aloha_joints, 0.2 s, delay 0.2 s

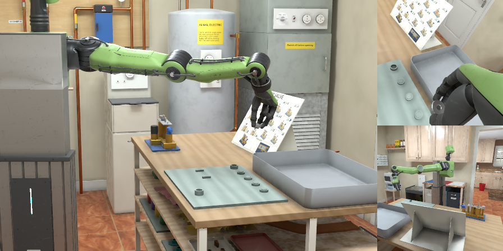R joints 120 110 20 -96 -65, -81 -762 1058, 0 25 -97, 70 -69 -18, 22, tips 16 28 124, 24 64 126, 6 65 125, -10 42 59. Torso joints 743. Base. Camera -1959 -490 1401, 98 -2 -18, -2 -100 0
[2.098, 1.925, 0.348, -1.681, -1.133, 0.23, 0.016, 0.028, 0.124, 0.024, 0.064, 0.126, 0.006, 0.065, 0.125, -0.010, 0.042, 0.059, 0.743, 0.000, 0.000, 0.000]

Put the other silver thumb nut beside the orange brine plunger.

[1.958, 1.752, 0.313, -1.695, -0.921, 0.07, 0.017, 0.035, 0.123, 0.024, 0.060, 0.125, 0.006, 0.062, 0.125, -0.010, 0.041, 0.060, 0.743, 0.000, 0.000, 0.000]
